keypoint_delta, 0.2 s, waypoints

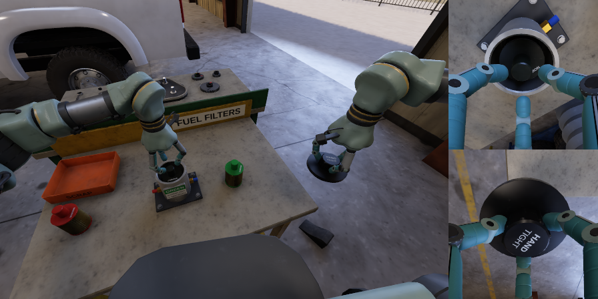R 301 383 320, 0 100 1, 18 -1 98, 40, tips 0 -27 145, 27 16 146, -23 14 145. L -180 436 361, 0 100 0, 99 0 15, 39, tips 0 27 147, 24 -14 146, -24 -14 146. Base. Camera 608, 0 72 69, 100 0 0

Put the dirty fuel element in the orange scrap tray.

R500499500502501515497501486t502527487i458476469m534487479 L500525500500500501500501501t500500500i500500500m500500500 B500500500
